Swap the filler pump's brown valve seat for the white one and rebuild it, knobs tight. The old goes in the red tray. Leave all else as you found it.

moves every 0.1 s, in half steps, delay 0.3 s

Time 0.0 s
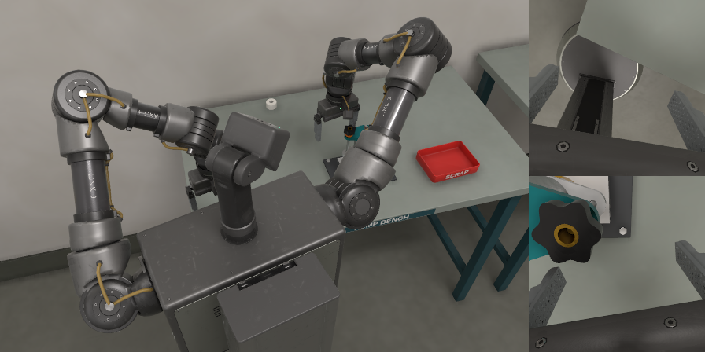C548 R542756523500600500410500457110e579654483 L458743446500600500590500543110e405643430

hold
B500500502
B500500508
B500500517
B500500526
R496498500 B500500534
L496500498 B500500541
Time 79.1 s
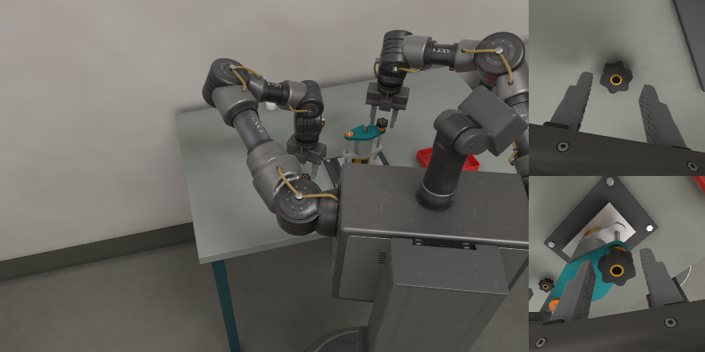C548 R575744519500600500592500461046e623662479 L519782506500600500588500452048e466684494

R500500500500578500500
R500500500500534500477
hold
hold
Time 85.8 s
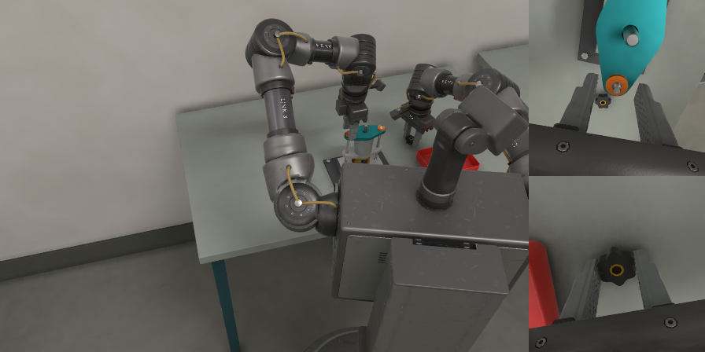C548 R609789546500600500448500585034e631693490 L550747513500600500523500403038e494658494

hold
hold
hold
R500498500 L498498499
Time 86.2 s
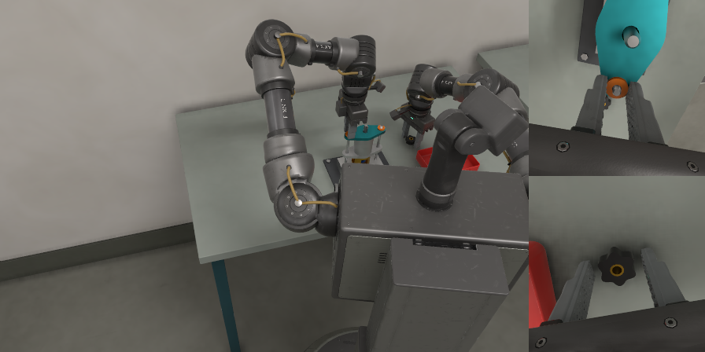C548 R609789546500600500448500585048e630694490 L550747513500600500523500403021e495659494

R500486500 L498486499
R498468499500500500490 L498472499
R489442492 L489458503
R476424480 L476458507
R456412465500502500500 L455484512
R436410450500504500500 L439522517
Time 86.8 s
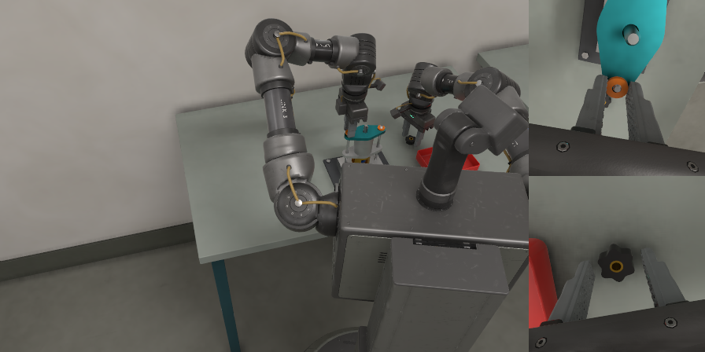C548 R609785546500600500448500585048e631689489 L550744513500600500523500403021e494656492

R424412443 L429562523e447536505
R419412440500504500500 L425588525e446550512
R420414438 L427602522e448562515
R421414437497504501500 L431606522e451566515
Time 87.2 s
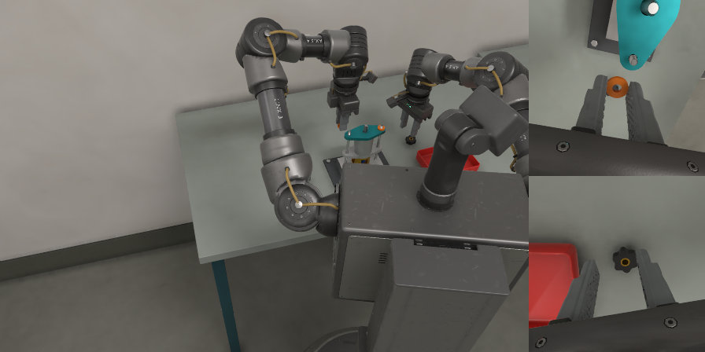C548 R600768538500600501450499586038e631673485 L541743516500600500523500403020e485659491

R427420442 L434606521
R435428449 L437606520
R450448462500502500500 L443602517
R470468475 L456590515
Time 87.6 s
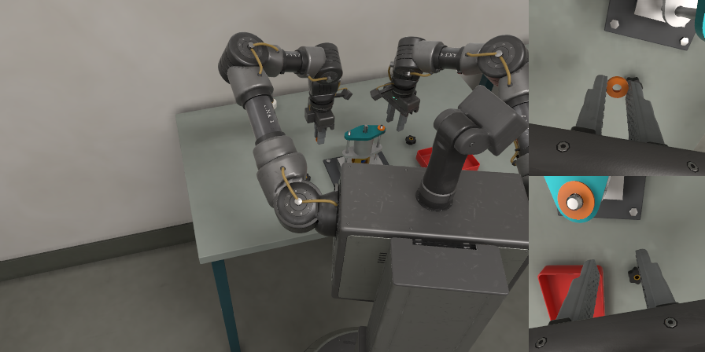C548 R584750526500600500452500587038e625661480 L526764520500600500523500403020e475672494

R488486489 L472568510
R497494496 L488546505
L497520501
hold
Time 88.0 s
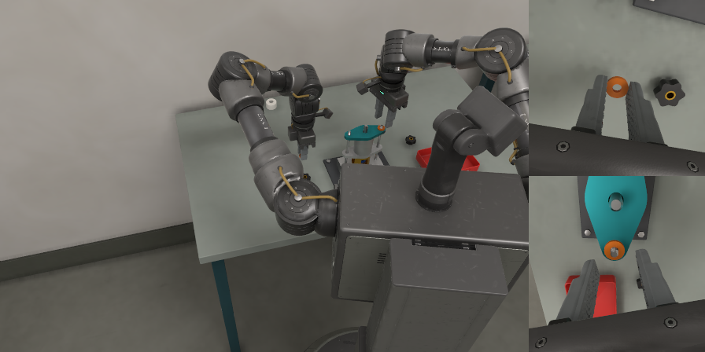C548 R575741519500600501452500588038e621656476 L515783524500600500523500403020e470684496

hold
hold
hold
hold
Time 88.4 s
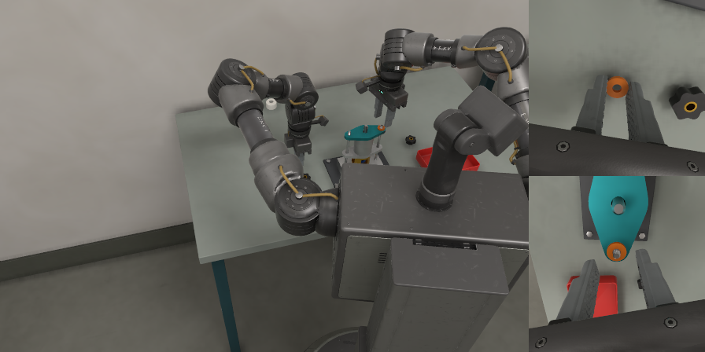C548 R575740519500600500452500588038e621656476 L514788524500600500523500403020e470686496

R500502500
hold
R500500500
hold
hold
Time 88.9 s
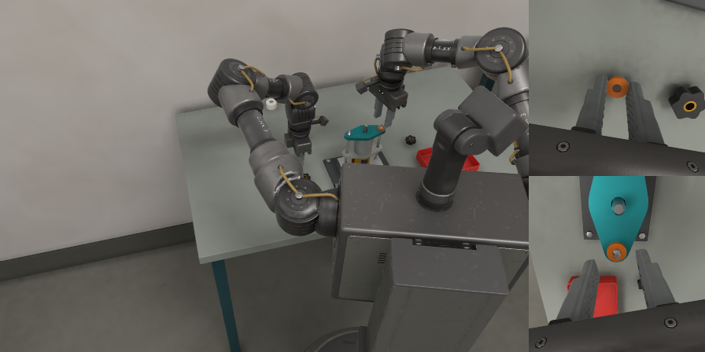C548 R575741519500600500452500588038e621656476 L514788524500600500523500403020e470686496

R500514500 L502506501
R500526500 L502512501
R500534500 L502516501e496520503
R500534500 L500516500e495522502
R500522500 Le497514501
R501508498500500500475 L498502499500500500517
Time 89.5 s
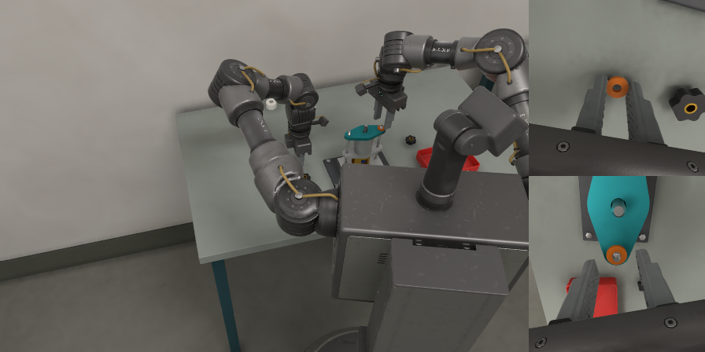C548 R575743519500600500452500588038e621658477 L515789524500600500523500403020e470687497

hold
hold
hold
hold
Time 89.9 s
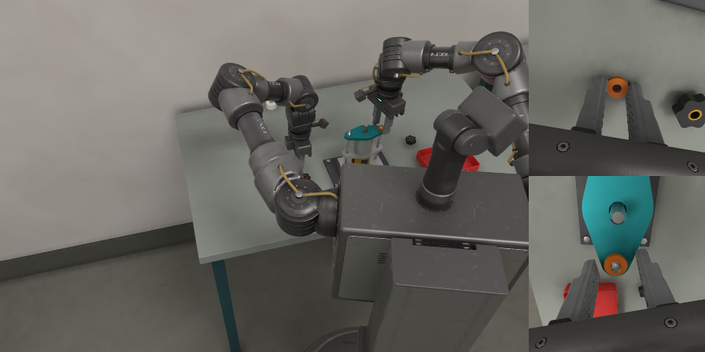C548 R575748519500600500452500588034e622660478 L515790524500600500523500403022e469690497

hold
L501498498
R500500500500500500504 L503486499
R500498500 L504468500500500500538
R500486500 L513438498
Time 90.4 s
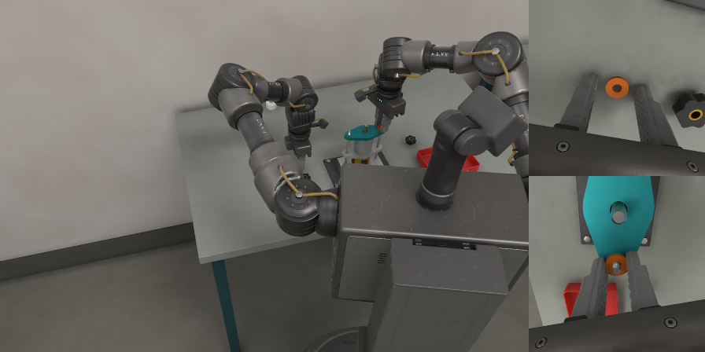C548 R575748519500600500452500588020e622660478 L515791524500600500523500403037e469690497

R502472501 L522412496
R505462503 L533392493
R514464508 L541380492e523422487
R535492519 L546380491e533420486
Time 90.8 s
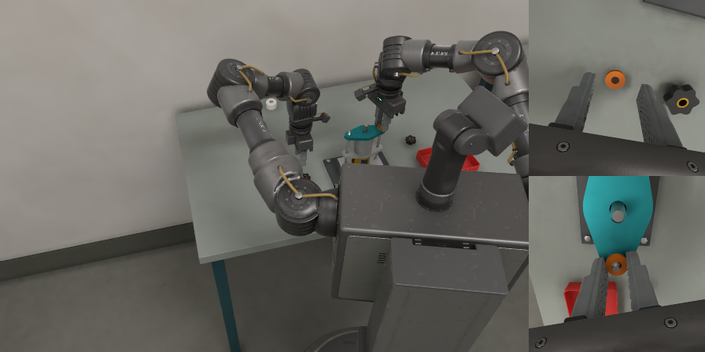C548 R575745519500600500452500588020e621659478 L517780524500600500523500403057e470683495

R554524534 L555382491e544412483
R574556544 L570392488e560412482
R583570552 L585404487e571424486
R590580553 L601428482e584448496
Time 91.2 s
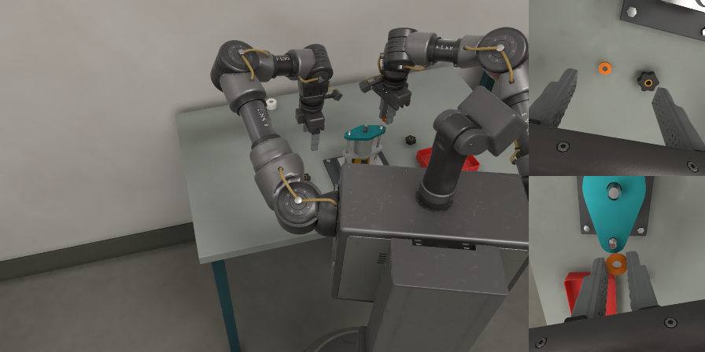C548 R579742522500600500452500588020e623657477 L524759522500600500523500403075e473672493

R590580553 L615448481e594466503
R588580552 L616474479e596482507
R587580554 L604490481
R585580553 L576498486
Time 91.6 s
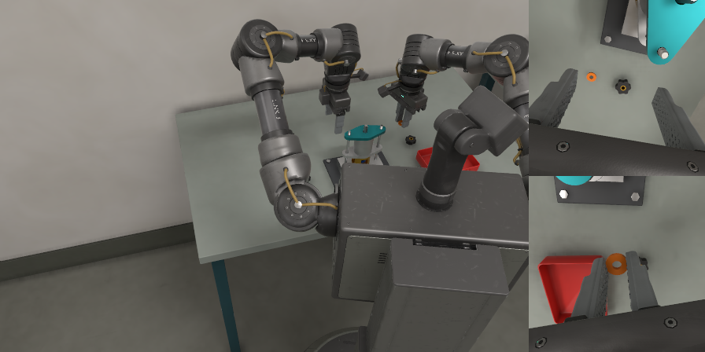C548 R595756532500600500452500588020e631665482 L542741519500600500523500403075e486657491

R585580553 L548498492
R573578546 L521500495
R560574537
R537558524
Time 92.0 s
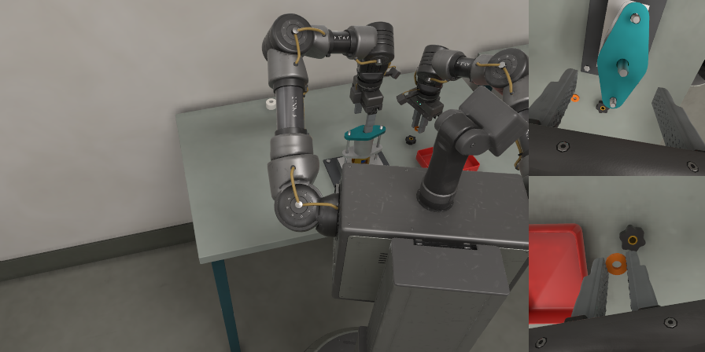C548 R613772543500600500452500588020e637678487 L561738516500600500523500403075e504654492

R518540512
R504520502
hold
hold
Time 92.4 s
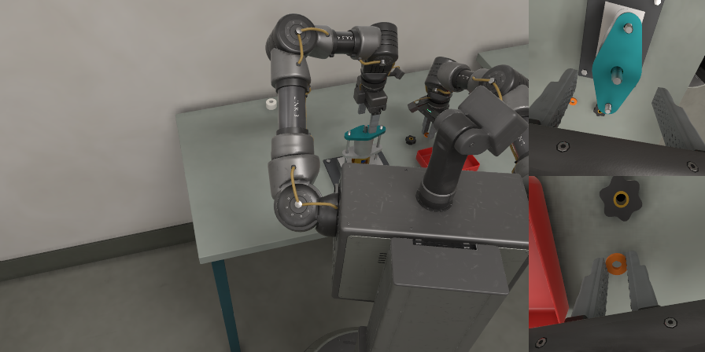C548 R624786550500600500452500588020e639691490 L563739516500600500523500403075e506655492

R500498500
hold
R500502500 L500506500
R499508502 L500516500
R499514502 L500530500
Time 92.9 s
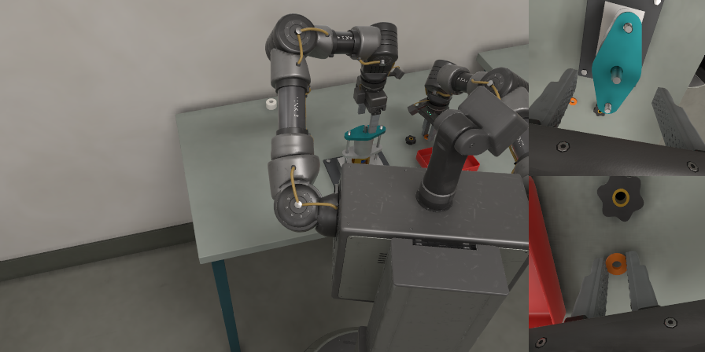C548 R624788550500600500452500588020e638693490 L562739516500600500523500403075e506655493

R500516500 L500544500
R500512500 L500548500
R500506500 L500540500
R500502500500502500518 L501524498
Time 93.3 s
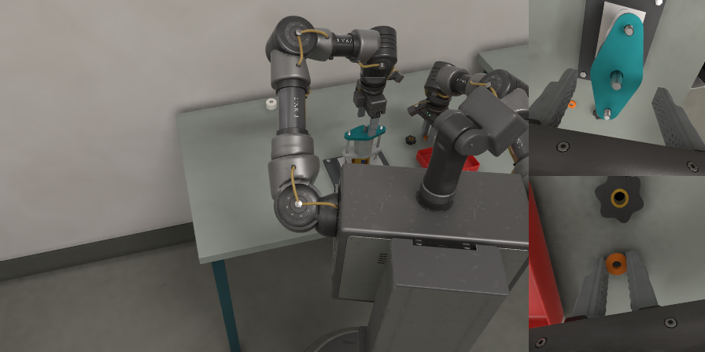C548 R624790550500600500452500588020e638695490 L563743516500600500523500403075e506657494

hold
R500500500500500500500 L500502500
hold
hold
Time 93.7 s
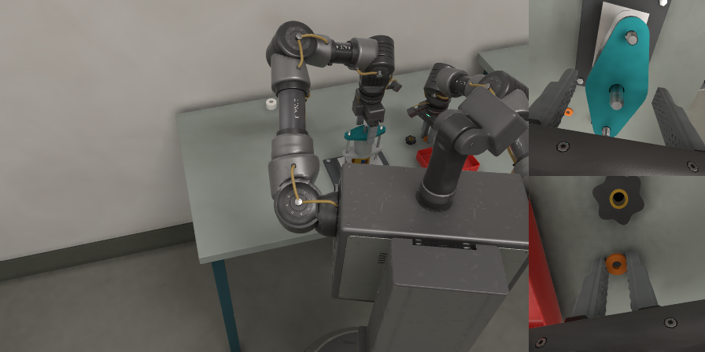C548 R624791550500600500453500588020e638696490 L563750516500600500523500403075e507662497

hold
hold
hold
hold
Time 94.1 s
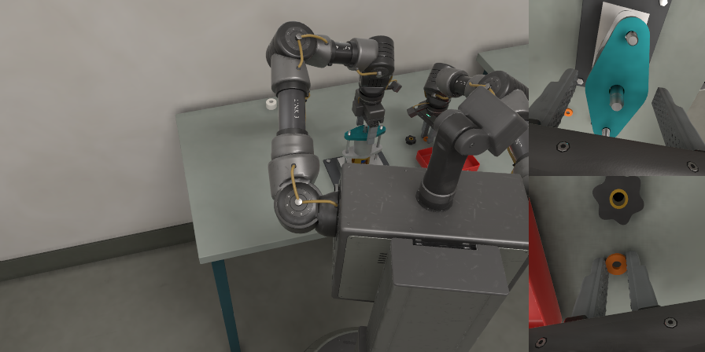C548 R624791550500600500453500588031e638696490 L563750516500600500523500403075e507662497

hold
L500500500500500500473
hold
hold
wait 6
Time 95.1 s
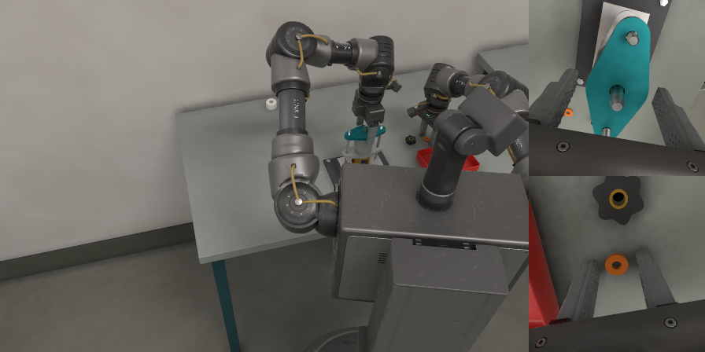C548 R624791550500600500453500588038e638696490 L563750516500600500523500403072e507662497

hold
R501492498
R501480498
R498462499
R496444498499500502500
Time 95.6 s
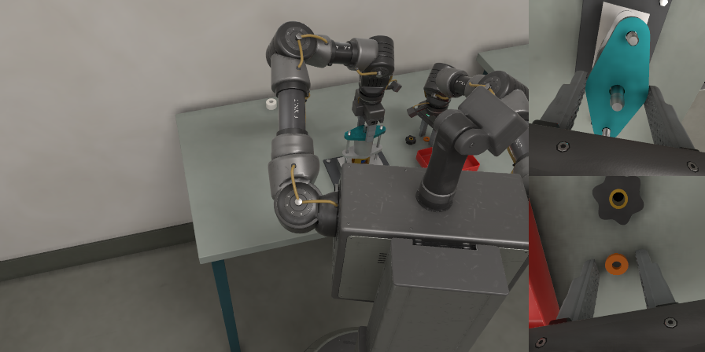C548 R624791550500600500453500588038e638696490 L563750516500600500523500403058e507662497

R484440491493502512536 L501492498
R463450476485506528500 L500478500
R435468456475510550500 L500456500
R409478442466512570500 L500432500e499450472
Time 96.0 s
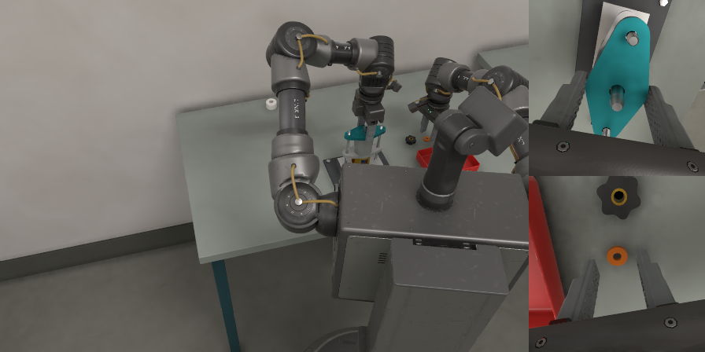C548 R624784550500600500453500588038e639691490 L563750516500600500523500403058e507662497

R393484433462514586500 L487428507e495436463
R384482428462516595500 L464442519e481448467
R386478429462518600500 L437478536e460480485
R385476431464518601500 L412514553e443510501
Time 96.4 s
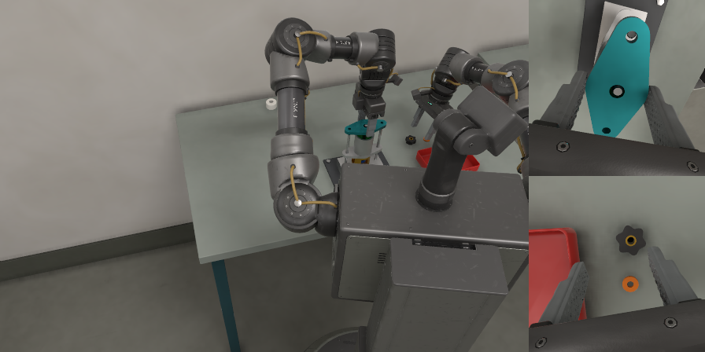C548 R609776540462591483459500591073e653693489 L562740516500600500523500403058e506653492

R399474443470516593500 L402548559e437534516
R415476452476514582500 L402568559e437552523
R439480462483512566500 L408582552e444558524
R461488472489508546500 L413588548
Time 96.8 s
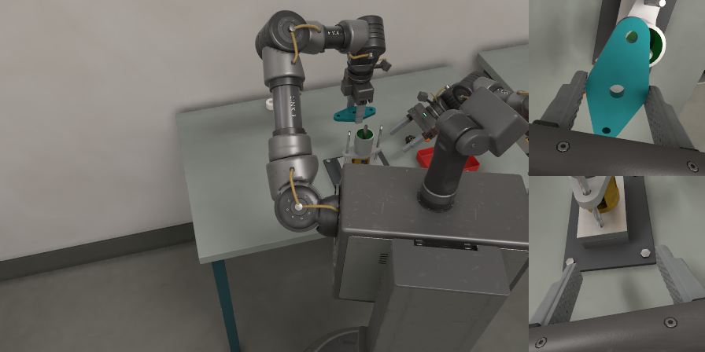C548 R586772526414543473470500595074e671721483 L549737524500600500523500403058e496653491

R479492484495506527500 L415592547
L417592548
L417592548e458580518
L418590547e461586518
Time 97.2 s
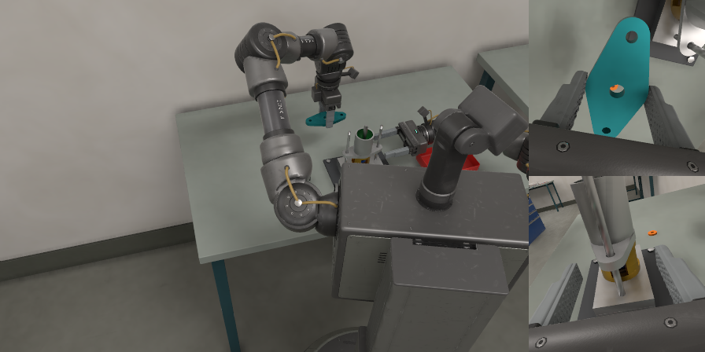C548 R576768520403503476476500597074e673741475 L531754534500600499523499403058e486665495

L424590543e467586514
L433588539e480576512
L453576529e491560509
L474556515e494544506
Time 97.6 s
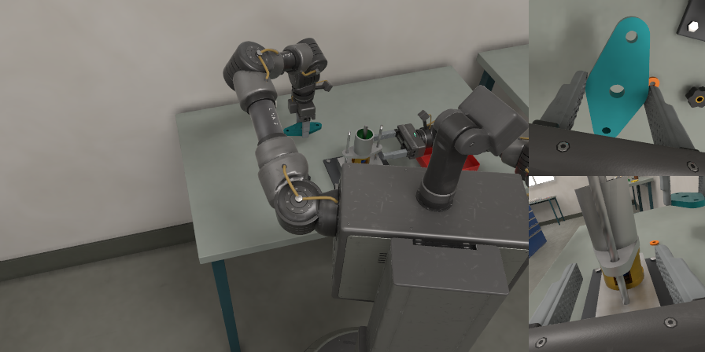C548 R575768519403500477477500597074e673742475 L516771543500600499523499403058e480678498

L492530507e498524504
Le499510502
hold
L501498498
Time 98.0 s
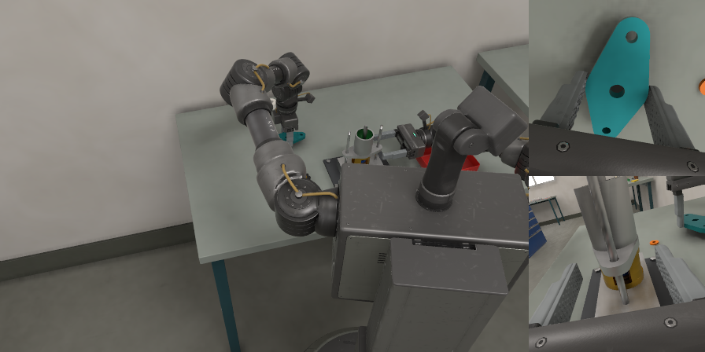C548 R575768519403500477477500597074e673742475 L505786549500600500523500403058e477690500

hold
hold
hold
R498498499
hold
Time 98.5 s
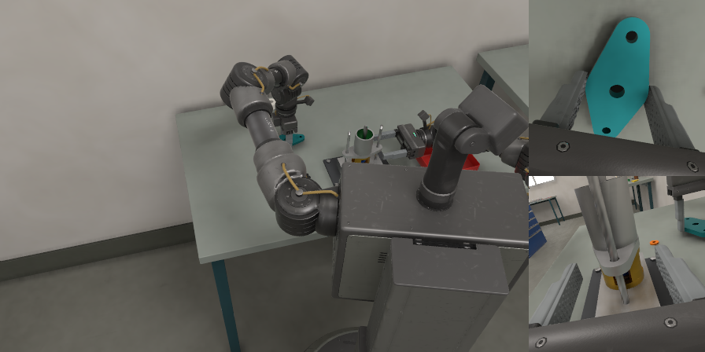C548 R575768519403500477477500597074e673742475 L505788549500600500523500403058e477692500

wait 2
R488500496 L500504500
R477500492 L500510500
R463500489 L500514500
R454500489 L500512500
R448500488 L500508500
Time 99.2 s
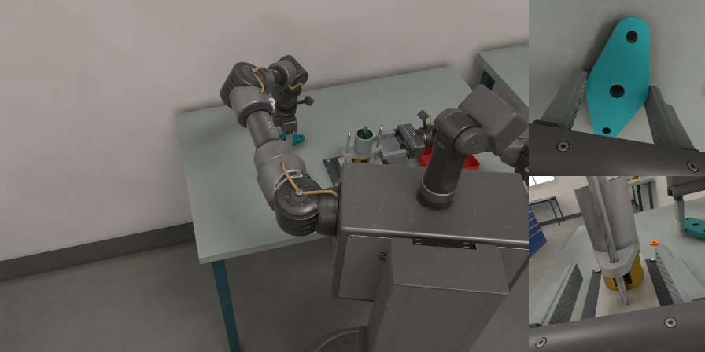C548 R574768519403500477477500597074e672742475 L505788549500600500523500403058e477692500

R449498488e469520503 L500504500500500500518
R457498491e474518502
R468500492e480512503
R484500496e492502502
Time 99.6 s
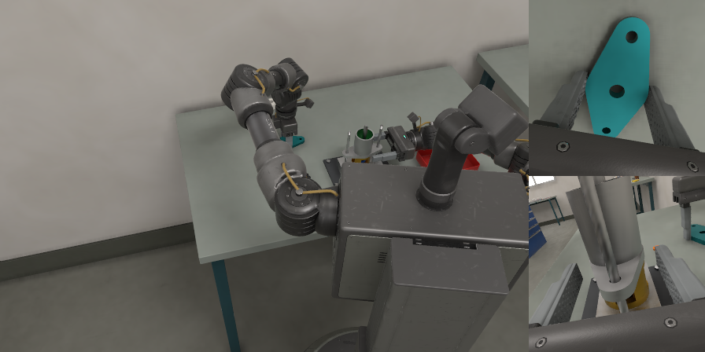C548 R564768516403500477477500597074e667745476 L505790549500600500523500403058e477694501

R495500497500500500475 L501498498
L501490498
R500500500 L500478500
L498460499
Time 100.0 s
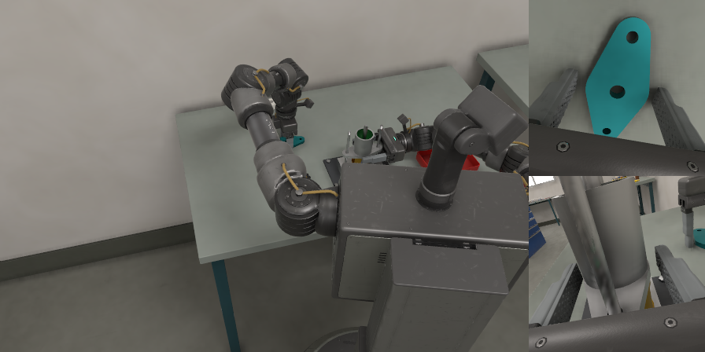C548 R559768515403500477477500597074e664747476 L505791549500600500523500403076e477694501

L498448499
L500452500
R500498500 L500468500e500474496
R500486500 L502484501
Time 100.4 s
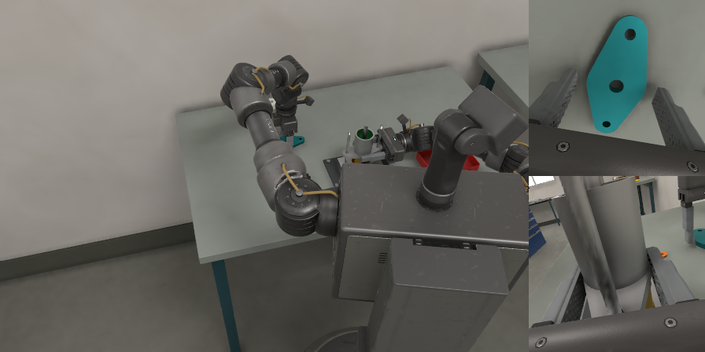C548 R559768515403500477477500597058e664747476 L505785549500600500523500403076e476690500

R500470500
R500444500
R501430498
R501418498
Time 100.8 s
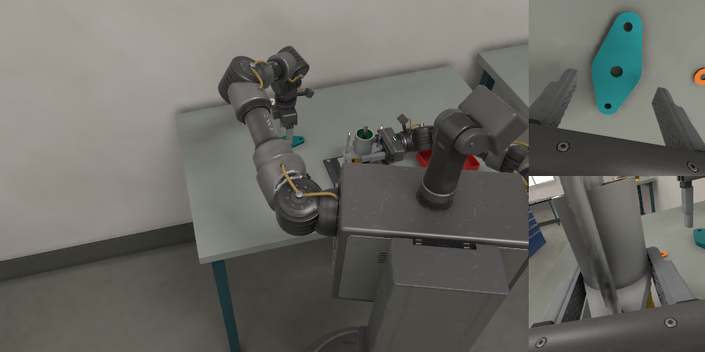C548 R559768515403501477477500597058e664746476 L505779549500600500523500403076e476686499

R501422498
R500422500
R500428500
R501438498
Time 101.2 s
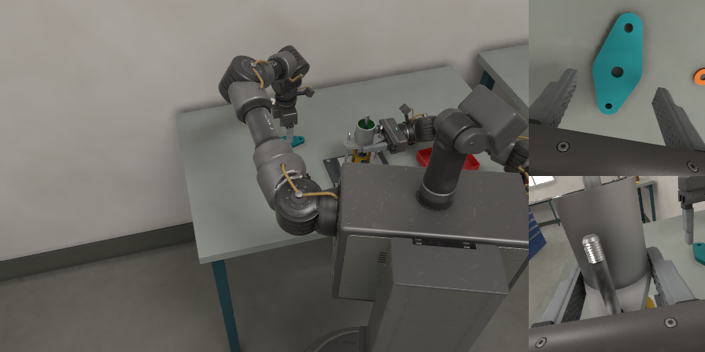C548 R559756515403501477477500597058e667742477 L505779549500600500523500403076e477686499

R501452498
R501476498
hold
hold
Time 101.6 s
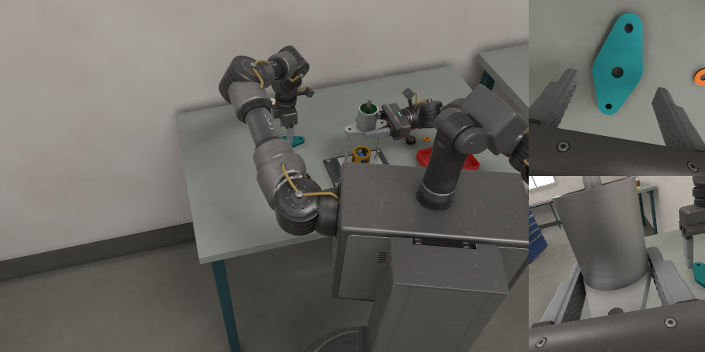C548 R559741515403501477477500597058e670737479 L505779549500600500523500403076e477686499

hold
R509488505 L507492490501508503490
R521478516 L519482481499516506500
R543460535 L539466466499532515500
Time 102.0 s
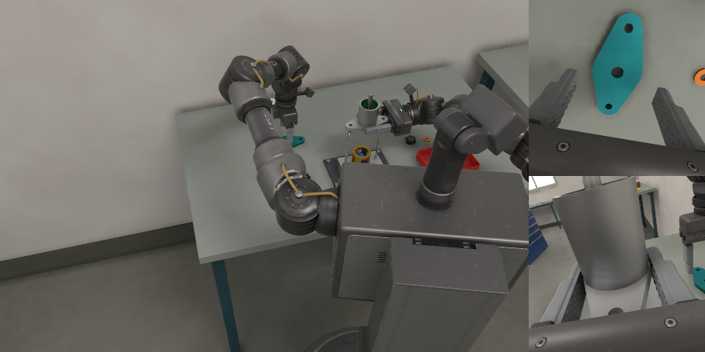C548 R559739515403501477477500597058e670736479 L505780549500600500523500403076e477686499

R563446548 L557452454499546522500
R580432562 L577438442501560528500
R586428565 L584430437504566530500e583426495
R585424569 L588426434508572532500e593418487
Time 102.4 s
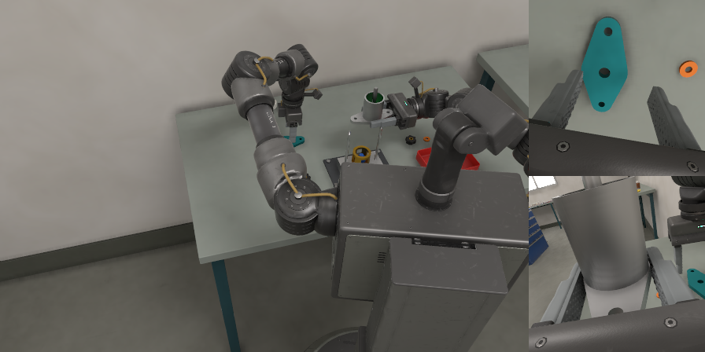C548 R564735520403501477477500597058e671733479 L510775545493600500507500400066e479683499

R585424569 L590424435511572531500e608404472
R584424568 L591426438514572528500e611406462
R584424568 L592426439518572526500e608410452
R578428565 L595426438522572523500e609408434
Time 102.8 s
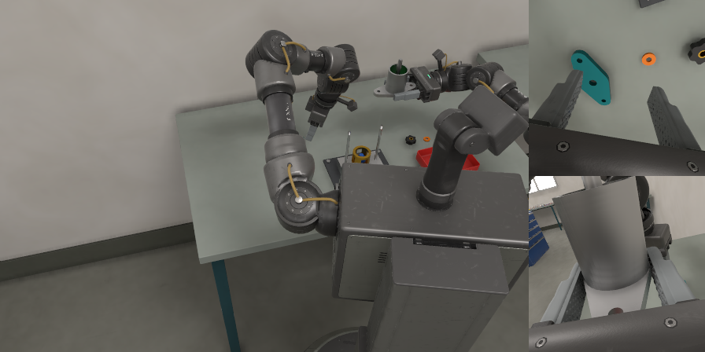C548 R581721534403500477477500597058e674719482 L527762533475596512461501408066e495669499

R569436558 L594426440523570521500e604414425
R548452542 L593432441524566518500e587430427
R530470525 L585444448523560512500e567450439
R511486513 L567470461519548508500
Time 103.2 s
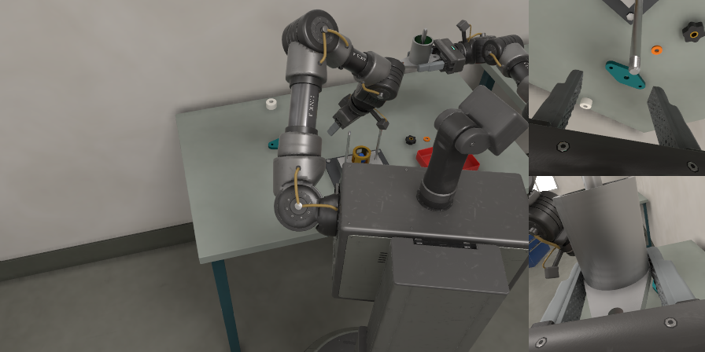C548 R598707548403500477477500597058e668702486 L546747521471587539421501438066e517650489

L547500473513532505500
R497498501499500502500 L524544486506518501500
L507578495503506499500
L500604500
